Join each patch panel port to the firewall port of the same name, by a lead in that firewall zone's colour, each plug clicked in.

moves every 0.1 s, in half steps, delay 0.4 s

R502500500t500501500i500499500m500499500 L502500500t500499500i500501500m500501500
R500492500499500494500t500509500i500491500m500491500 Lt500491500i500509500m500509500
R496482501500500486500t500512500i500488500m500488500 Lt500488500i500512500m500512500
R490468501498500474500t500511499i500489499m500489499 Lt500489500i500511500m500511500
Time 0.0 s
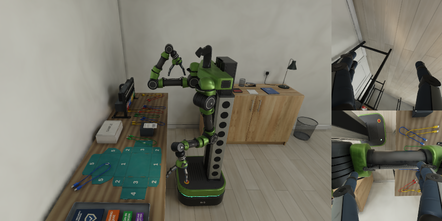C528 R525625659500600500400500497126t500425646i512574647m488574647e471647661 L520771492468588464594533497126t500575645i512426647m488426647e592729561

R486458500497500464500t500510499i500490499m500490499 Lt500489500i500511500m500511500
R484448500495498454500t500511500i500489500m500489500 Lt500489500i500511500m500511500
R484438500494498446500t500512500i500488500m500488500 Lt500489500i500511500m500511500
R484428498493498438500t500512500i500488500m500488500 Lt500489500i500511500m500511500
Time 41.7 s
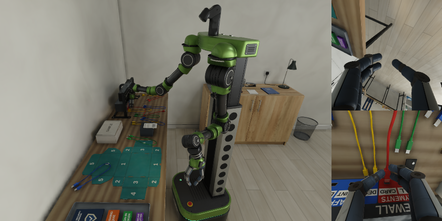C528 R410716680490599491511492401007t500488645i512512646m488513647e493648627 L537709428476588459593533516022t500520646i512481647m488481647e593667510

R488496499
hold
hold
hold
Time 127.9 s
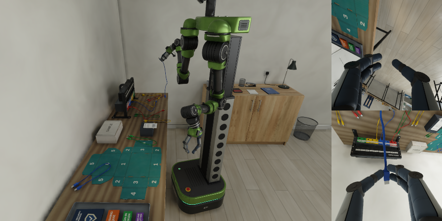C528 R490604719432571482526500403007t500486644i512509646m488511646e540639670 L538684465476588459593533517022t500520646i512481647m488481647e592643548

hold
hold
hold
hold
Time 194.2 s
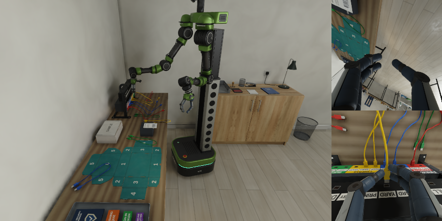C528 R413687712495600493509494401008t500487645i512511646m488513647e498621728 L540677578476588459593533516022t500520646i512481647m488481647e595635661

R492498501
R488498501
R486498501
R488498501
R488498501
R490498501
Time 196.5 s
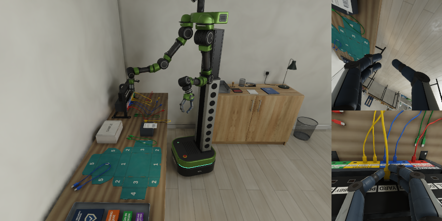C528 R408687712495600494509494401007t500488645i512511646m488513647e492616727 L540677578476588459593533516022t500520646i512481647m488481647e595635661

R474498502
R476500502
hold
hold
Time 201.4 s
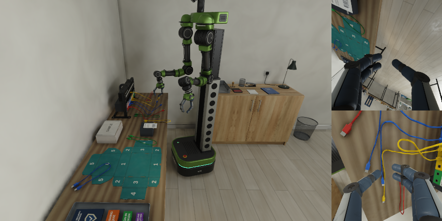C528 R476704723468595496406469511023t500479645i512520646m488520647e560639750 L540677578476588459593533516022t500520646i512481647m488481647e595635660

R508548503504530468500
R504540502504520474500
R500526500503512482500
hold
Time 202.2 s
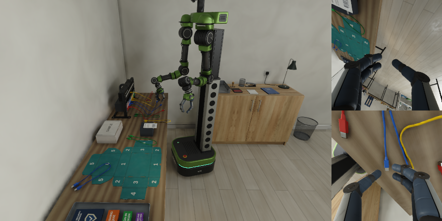C528 R485720725503600506413499549023t500479645i512520646m488520647e549639747 L540677578476588459593533516022t500520646i512481647m488481647e595635660

hold
R500518500502502502500
R498536498502504504500
R498552496502504506500
R498556496502504506500
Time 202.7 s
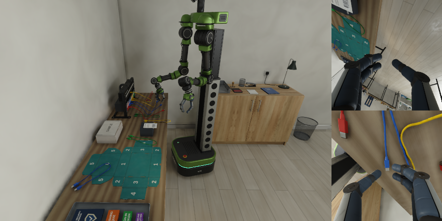C528 R485720725504600507413500549023t500479645i512520646m488520647e548639747 L540677578476588459593533516022t500520646i512481647m488481647e595635660

R500550498502502504500
R500542500
R500526500
hold
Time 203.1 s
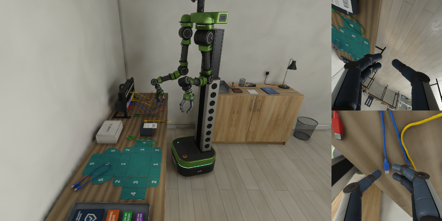C528 R484725725502600507414498551023t500479645i512520646m488520647e547639747 L540677578476588459593533516022t500520646i512481647m488481647e595635660

R502504500
hold
Rt500504500i500496500m500495500
Ri500495500m500494500
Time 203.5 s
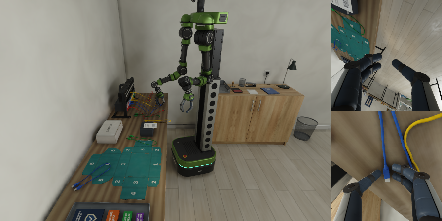C528 R484732724501600508414496551023t500479645i512520646m488520647e544639746 L540677578476588459593533516022t500520646i512481647m488481647e595635660

Rt500505500m500494500
Rt500505500i500495500m500494500
Rt500505500i500495500m500494500
Rt500499500i500495500m500497499
Rt500499500i500495500m500499499
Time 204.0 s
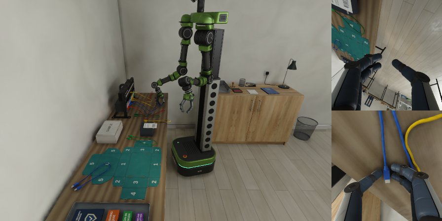C528 R484733724501600508414497551018t500482645i512517647m488516647e544639746 L540677578476588459593533516022t500520646i512481647m488481647e595635660

Ri500498500m500500499
Rt500504499i500499499m500496499
Rt500508497i500497498m500493498
Rt500510496i500495497m500491497
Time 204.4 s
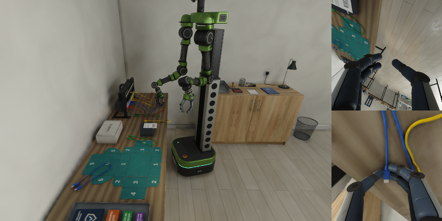C528 R484733724501600508414497551010t500485646i512512647m488512648e544639746 L540677578476588459593533516022t500520646i512481647m488481647e595635660

Rt500509497
Ri500494498
hold
hold
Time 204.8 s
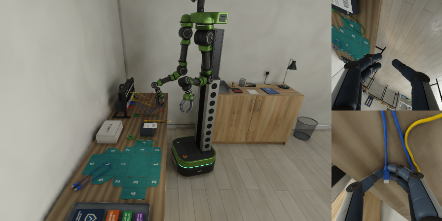C528 R484733724501600508414496551009t500485645i512511646m488512647e544639746 L540677578476588459593533516022t500520646i512481647m488481647e595635660

R502482500500498502500
R502462500500492504500
R504434500497480510500
R504414502497466518500
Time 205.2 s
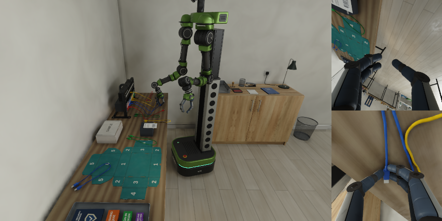C528 R484733724501600508414496551008t500486645i512510646m488511647e544639746 L540677578476588459593533516022t500520646i512481647m488481647e595635660

R504400502496454528500
R502392502496446534500
R498392502495442540500
R494396502497440542500
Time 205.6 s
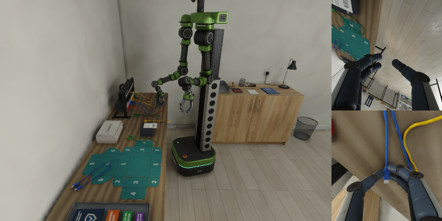C528 R484728724498600508413495548008t500486645i512510646m488511647e547639747 L540677578476588459593533516022t500520646i512481647m488481647e595635660

R490400501497440544500
R484402501501440544500
R480408501503438542500
R472414500508438539500
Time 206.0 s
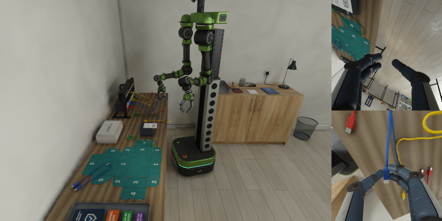C528 R484712724480598502405480524008t500486645i512510646m488511647e559639750 L540677578476588459593533516022t500520646i512481647m488481647e595635660

R462426500512436533500
R452436497516434527500
R436452494521434519500
R422466493525432512500
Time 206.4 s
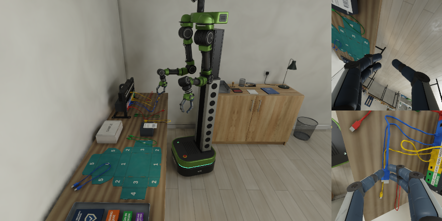C528 R481696724458591491410458492007t500486645i512510646m488511647e570637754 L540677578476588459593533516022t500520646i512481647m488481647e595635660

R406478492530434504500
R396488491532434496500
R388492491535436490500
R384494493535438484500
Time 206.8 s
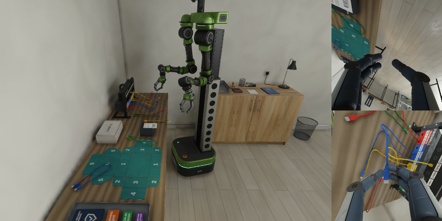C528 R474685724449584481427446459007t500486645i512510646m488511647e570637754 L540677578476588459593533516022t500520646i512481647m488481647e595635660

R382494494535440478500
R380494496536442472500
R382496498536444472500
R386500499534446474500
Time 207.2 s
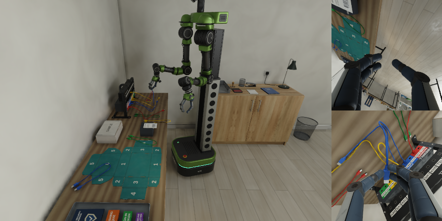C528 R458683722457588477448456427007t500486645i512510646m488511647e553639749 L540677578476588459593533516022t500520646i512481647m488481647e595635660

R398506499531448478500
R412512498527454484500
R430518500523460487500
R446520499519468491500
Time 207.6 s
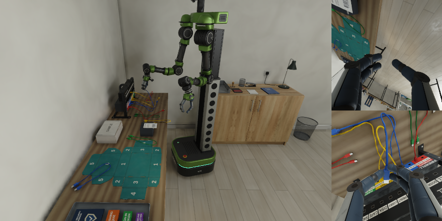C528 R439683722476596484471478407007t500486645i512510646m488511647e528636740 L540677578476588459593533516022t500520646i512481647m488481647e595635660

R466514500
R484506501506490498500
R496502502
hold
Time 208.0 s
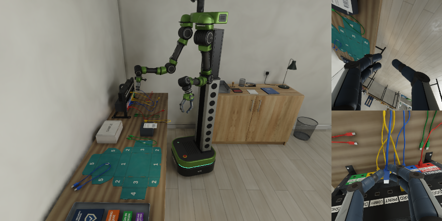C528 R424685722490599495496495400007t500486645i512510646m488511647e510629734 L540677578476588459593533516022t500520646i512481647m488481647e595635661

hold
hold
hold
R490500501496496498500
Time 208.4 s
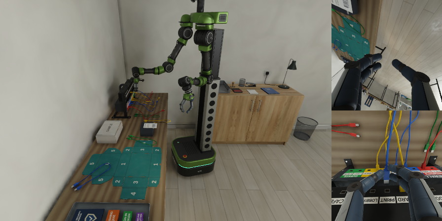C528 R419687722493600500504500400007t500486645i512510646m488511647e506627732 L540677578476588459593533516022t500520646i512481647m488481647e595635661

R480500501490492495500
R470500502489490491500
R468500504487490491500
R472498504490492493500
R478498503
R484498501
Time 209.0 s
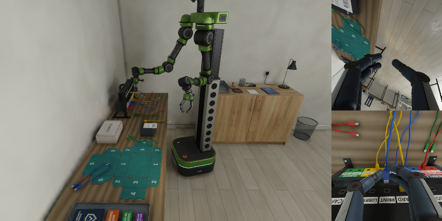C528 R418687722494600498506498400007t500486645i512510646m488511647e504626732 L540677578476588459593533516022t500520646i512481647m488481647e595635661

R486498501
R488498501
R488498501
R490498501
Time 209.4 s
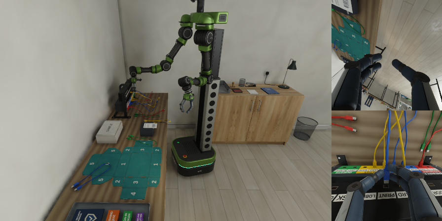C528 R413687722498600492511492401007t500486645i512510646m488511647e499623733 L540677578476588459593533516022t500520646i512481647m488481647e595635661

R490498501
R490498501
R488498501
R488498501
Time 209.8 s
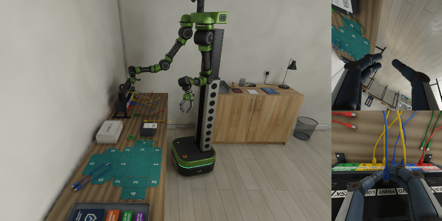C528 R411687722498600492511492401007t500486645i512510646m488511647e496621732 L540677578476588459593533516022t500520646i512481647m488481647e595635661

R486498501
hold
hold
hold
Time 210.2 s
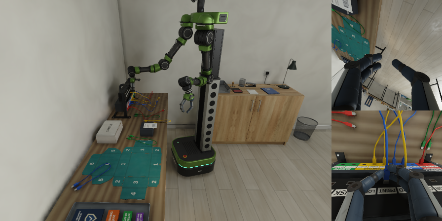C528 R410687722499600492511492401007t500486645i512510646m488512647e495619732 L540677578476588459593533516022t500520646i512481647m488481647e595635661

hold
hold
R490498499t500509496i500493497m500490496
R486498499500500504500t500512495i500492496m500489495
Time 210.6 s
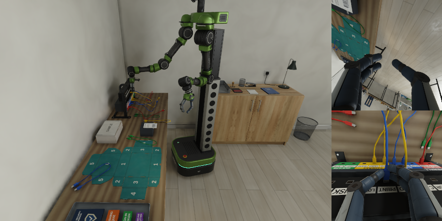C528 R409688722499600492511492401007t500486645i512510646m488512647e493619732 L540677578476588459593533516022t500520646i512481647m488481647e595635660

R482498501i500491496
R480496501
R476496500m500489496
R474496500
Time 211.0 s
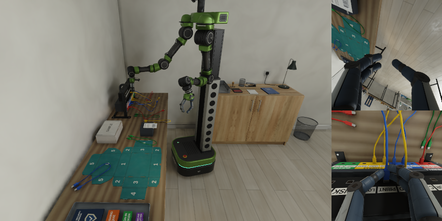C528 R409688722499600492511492401007t500486645i512510646m488511647e493618732 L540677578476588459593533516022t500520646i512481647m488481647e595635660

R472498500
R470498502
hold
hold
